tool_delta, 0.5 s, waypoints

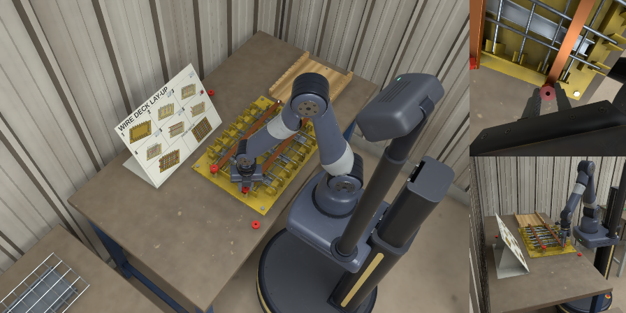R 41 1307 790, 0 100 0, 100 0 4, 29. Base. Camera 2220, 0 81 58, 100 0 0

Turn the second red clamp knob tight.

R500501500500500632471
